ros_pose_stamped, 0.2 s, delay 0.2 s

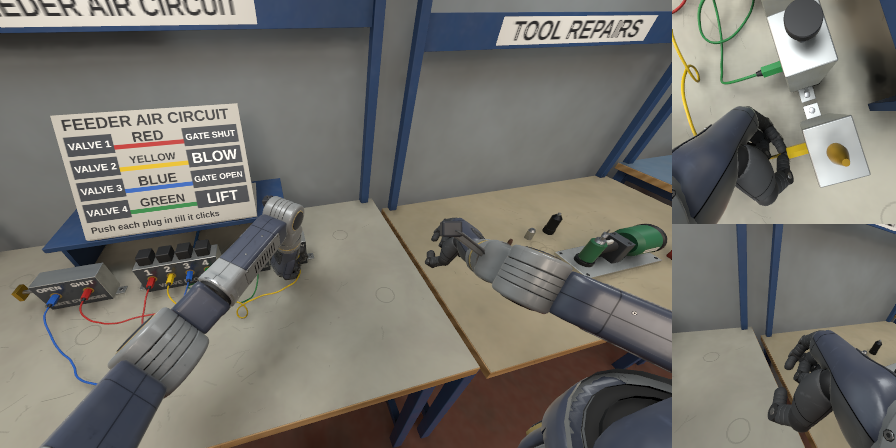R 463 -321 202, 51 27 -82, 74 -62 26, 14, tips 17 26 106, 18 68 108, 7 43 74, -10 40 66, -21 39 60. L 643 -58 39, 33 -57 -75, 13 -76 64, 0, tips 16 -39 106, 19 -54 108, 7 -45 63, -10 -43 56, -22 -42 51. Base. Camera 115 -24 601, 75 -20 -63, -25 -97 0
right_pose: {position: {x: 0.4635, y: -0.3212, z: 0.2020}, orientation: {x: -0.848, y: -0.436, z: -0.301, w: 0.002}}
right_gripper: {position: 0.0143}
right_thumb: {thumb_x: 0.0174, thumb_y: 0.0262, thumb_z: 0.1061}
right_index: {index_x: 0.0176, index_y: 0.0677, index_z: 0.1078}
right_middle: {middle_x: 0.0066, middle_y: 0.0432, middle_z: 0.0739}
right_ring: {ring_x: -0.0098, ring_y: 0.0400, ring_z: 0.0660}
right_little: {little_x: -0.0215, little_y: 0.0392, little_z: 0.0595}
left_pose: {position: {x: 0.6434, y: -0.0581, z: 0.0391}, orientation: {x: 0.928, y: 0.117, z: 0.137, w: 0.326}}
left_gripper: {position: 0.0000}
left_thumb: {thumb_x: 0.0160, thumb_y: -0.0390, thumb_z: 0.1056}
left_index: {index_x: 0.0188, index_y: -0.0542, index_z: 0.1076}
left_middle: {middle_x: 0.0067, middle_y: -0.0448, middle_z: 0.0625}
left_ring: {ring_x: -0.0097, ring_y: -0.0425, ring_z: 0.0561}
left_little: {little_x: -0.0221, little_y: -0.0421, little_z: 0.0508}
base: {forward: 0.0000, left: 0.0000, turn_left: 0.000}

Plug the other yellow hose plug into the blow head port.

right_pose: {position: {x: 0.4628, y: -0.3212, z: 0.2021}, orientation: {x: -0.848, y: -0.436, z: -0.301, w: 0.001}}
right_gripper: {position: 0.0147}
right_thumb: {thumb_x: 0.0174, thumb_y: 0.0263, thumb_z: 0.1063}
right_index: {index_x: 0.0173, index_y: 0.0673, index_z: 0.1076}
right_middle: {middle_x: 0.0066, middle_y: 0.0433, middle_z: 0.0740}
right_ring: {ring_x: -0.0098, ring_y: 0.0399, ring_z: 0.0661}
right_little: {little_x: -0.0212, little_y: 0.0391, little_z: 0.0597}
left_pose: {position: {x: 0.6381, y: -0.0572, z: 0.0398}, orientation: {x: 0.928, y: 0.118, z: 0.136, w: 0.325}}
left_thumb: {thumb_x: 0.0183, thumb_y: -0.0479, thumb_z: 0.1008}
left_index: {index_x: 0.0208, index_y: -0.0439, index_z: 0.1026}
left_middle: {middle_x: 0.0067, middle_y: -0.0448, middle_z: 0.0632}
left_ring: {ring_x: -0.0099, ring_y: -0.0422, ring_z: 0.0561}
left_little: {little_x: -0.0218, little_y: -0.0421, little_z: 0.0509}
base: {forward: 0.0003, left: 0.0000, turn_left: 0.000}
